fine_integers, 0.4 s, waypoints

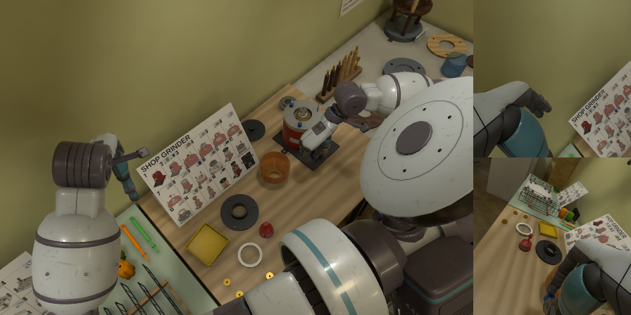R 476 -87 186, -1 1 -100, 6 100 1, 0, tips 21 43 153, 24 72 156, 9 55 79. L 517 480 509, 0 0 -100, -100 0 0, 119, tips 21 14 152, 30 -130 154, 6 -130 154. Base. Camera -4 361 1208, 51 -18 -85, -45 -89 -9
47587,-8675,18555,-963,-31309,-133,24,2052,4293,15310,2431,7204,15564,903,5510,7914,51709,47952,50931,22204,-22199,31,11900,2136,1352,15194,2991,-12959,15360,575,-13010,15448,0,0,0

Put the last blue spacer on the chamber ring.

55160,-14687,21249,-5821,-30785,-95,0,2552,5893,14810,2631,5604,15064,903,5611,7814,51726,47963,50919,22208,-22199,6,11900,2136,1350,15194,2992,-12958,15360,575,-13009,15449,-9,-10,-2
